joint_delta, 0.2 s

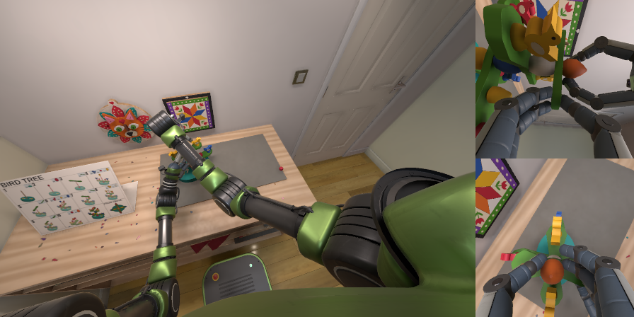R joints -34 44 75 -19 -76 168, 697 88 272, 25 -34 -91, -82 -57 -1, 18, tips 0 -19 145, 12 15 146, -12 17 147. L joints -1 -2 91 147 -51 45, 637 92 241, 83 -56 0, 0 1 100, 5, tips 0 13 144, 12 -9 145, -12 -10 146. Torso joints 695. Base. Camera 107 -17 842, 58 -16 -80, -26 -97 0

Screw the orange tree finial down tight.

R500500501500499499499t500502500i500501500m500500499 L499503498492498508495t500475488i500525486m500526484 B500500500
